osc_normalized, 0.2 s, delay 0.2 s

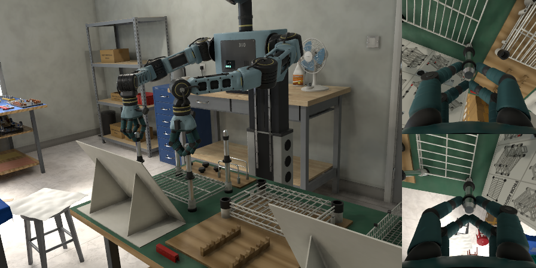R 585 -174 231, 0 0 -100, 98 18 0, 18, tips 19 -17 130, 19 18 131, -19 5 127, -19 -5 127. L 603 149 230, 0 -1 -100, -35 94 0, 18, tips 18 17 130, 19 -17 131, -19 -5 127, -19 5 127. Base. Camera 1423 1075 627, -67 -69 -26, -70 71 -7

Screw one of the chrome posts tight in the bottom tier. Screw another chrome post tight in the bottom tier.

[-0.043, 0.031, -0.001, -0.008, 0.007, -0.707, 0.95, 0.000, 0.000, 0.000, 0.000, 0.000, 0.000, 0.000, 0.007, 0.000, 0.000, -0.007, 0.000, -0.024, -0.046, -0.001, 0.000, -0.005, -0.704, 0.94, 0.001, 0.005, 0.006, 0.000, -0.008, 0.007, 0.000, -0.007, 0.002, 0.000, 0.006, 0.007, 0.000, 0.000, 0.000]
